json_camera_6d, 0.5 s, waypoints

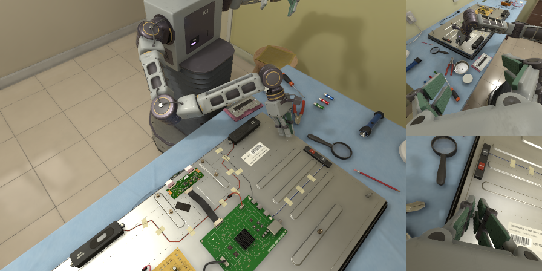R 324 -18 945, 38 83 41, -73 54 -41, 9. L 308 -520 1005, -20 98 2, -97 -19 -11, 110. Camera 818, 0 -60 -80
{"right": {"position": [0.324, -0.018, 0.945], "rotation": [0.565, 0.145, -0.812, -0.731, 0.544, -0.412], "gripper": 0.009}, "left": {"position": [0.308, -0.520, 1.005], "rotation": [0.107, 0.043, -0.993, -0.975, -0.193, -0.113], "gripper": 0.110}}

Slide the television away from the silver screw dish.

{"right": {"position": [0.271, 0.012, 0.913], "rotation": [0.567, 0.134, -0.813, -0.732, 0.535, -0.422], "gripper": 0.000}, "left": {"position": [0.308, -0.521, 1.005], "rotation": [0.106, 0.043, -0.993, -0.975, -0.192, -0.113], "gripper": 0.110}}
